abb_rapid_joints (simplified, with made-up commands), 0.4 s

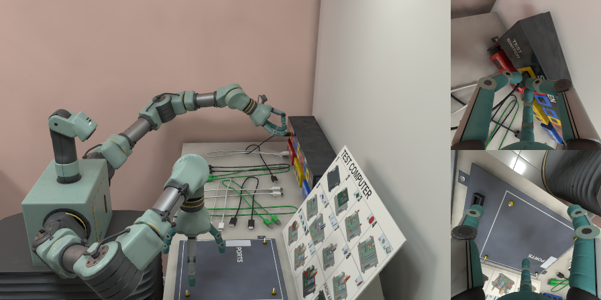R joints 123 53 -89 111 -113 138 101, 389 -271 83, 0 0 -100, 0 100 0, 142, tips 0 -82 147, 71 41 147, -71 41 147. L joints 123 54 -113 71 -108 58 7, 708 472 123, 80 5 -59, 59 3 80, 14, tips 0 8 140, 17 -6 144, -18 -5 144. Torso joints 84. Base. Camera 446 -1232 805, 2 91 -41, 100 -2 0
T_ROB_R: MoveAbsJ [123.1,53.2,-88.6,111.2,-112.9,138.0,100.6], v10, fine, tool0;
T_ROB_R: g_MoveTo 142.1;
T_ROB_R: Set_thumb [0.0,-81.8,146.7];
T_ROB_R: Set_index [70.7,40.8,146.7];
T_ROB_R: Set_middle [-70.7,40.8,146.7];
T_ROB_L: MoveAbsJ [123.4,54.4,-113.3,70.9,-108.1,57.9,7.2], v10, fine, tool0;
T_ROB_L: g_MoveTo 13.9;
T_ROB_L: Set_thumb [0.0,7.8,139.8];
T_ROB_L: Set_index [17.3,-5.8,144.5];
T_ROB_L: Set_middle [-18.2,-4.7,144.3];
Set_torso [84.3];
Set_base [0.0,0.0,0.0];

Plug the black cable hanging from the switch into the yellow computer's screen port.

T_ROB_R: MoveAbsJ [123.1,53.2,-88.6,111.1,-112.9,138.0,100.5], v10, fine, tool0;
T_ROB_L: MoveAbsJ [122.1,58.7,-106.7,72.5,-91.1,60.6,-20.2], v150, fine, tool0;
T_ROB_L: g_MoveTo 27.4;
T_ROB_L: Set_thumb [0.0,21.0,145.7];
T_ROB_L: Set_index [19.7,-10.9,146.0];
T_ROB_L: Set_middle [-19.7,-10.0,145.8];
Set_base [-0.2,0.0,0.0];
